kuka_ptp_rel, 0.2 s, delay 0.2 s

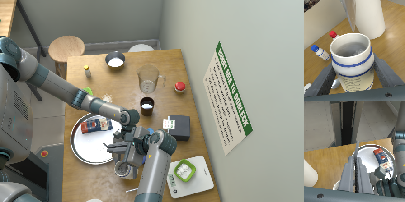R joints 92 41 -91 106 -44 91 -91, 427 -135 339, -64 29 -71, 41 91 0, 5. L joints 26 1 -38 99 -116 85 108, 468 -184 114, -19 -79 -58, -85 43 -30, 76. Torso joints 748. Base. Camera 470 -450 1237, 14 48 -87, 98 -19 6

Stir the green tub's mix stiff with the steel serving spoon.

R: GRIP(0.0)
L: PTP_REL {A1 -2.56, A2 0.23, A3 -0.44, A4 -0.86, A5 3.80, A6 1.72, A7 0.25}
L: GRIP(66.2)
